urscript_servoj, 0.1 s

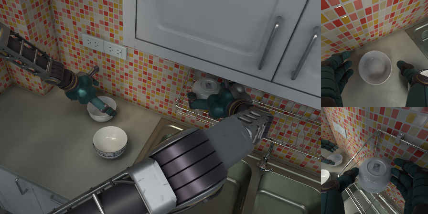R joints 35 49 11 67 52 45 -30, 982 -417 357, 70 55 -46, 68 -72 16, 114, tips 0 -70 233, 37 80 235, 0 72 235, -37 71 235. L joints -8 61 -11 86 -74 -3 137, 946 70 113, 56 -21 -80, -43 -90 -6, 164, tips 0 97 232, 37 -96 235, 0 -95 235, -37 -95 235. Torso joints 223. Camera 66 -541 1156, 66 23 -71, 40 -91 8
servoj([0.6056, 0.8556, 0.1842, 1.1764, 0.9109, 0.7816, -0.5260]) # right
rq_move(111) # right
set_thumb([0.000, -0.070, 0.233]) # right
set_index([0.037, 0.080, 0.235]) # right
set_middle([0.000, 0.072, 0.235]) # right
set_ring([-0.037, 0.071, 0.235]) # right
servoj([-0.1323, 1.0652, -0.1948, 1.5060, -1.2866, -0.0483, 2.3855]) # left
rq_move(48) # left
set_thumb([0.000, 0.097, 0.232]) # left
set_index([0.037, -0.096, 0.235]) # left
set_middle([0.000, -0.095, 0.235]) # left
set_ring([-0.037, -0.095, 0.235]) # left
set_torso([0.223])

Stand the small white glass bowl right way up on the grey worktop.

servoj([0.6798, 0.7699, 0.2190, 1.3086, 0.9513, 0.8095, -0.5670]) # right
rq_move(129) # right
set_thumb([0.000, -0.050, 0.231]) # right
set_middle([0.000, 0.059, 0.235]) # right
set_ring([-0.037, 0.059, 0.235]) # right
servoj([-0.0264, 0.9900, -0.0257, 1.5510, -1.3341, 0.0394, 2.3255]) # left
rq_move(47) # left
set_thumb([0.000, 0.098, 0.232]) # left
set_index([0.037, -0.095, 0.235]) # left
set_middle([0.000, -0.096, 0.235]) # left
